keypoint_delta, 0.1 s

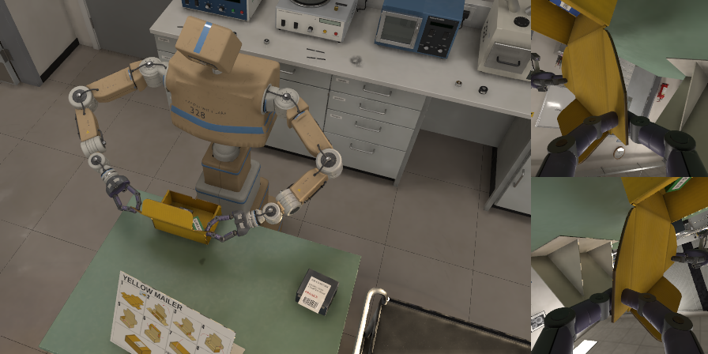R -467 1480 983, 65 25 -72, 75 -36 55, 0, tips 0 -6 145, 0 7 145. L -187 1479 887, -95 24 -17, 26 36 -90, 0, tips 0 7 145, 0 -7 146. Base. Camera 2506, 1 79 61, 100 -1 0

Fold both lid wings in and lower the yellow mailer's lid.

R522494519468504481472506476t500524486i500466477 L494493529513504464507506463t500477486i500535476
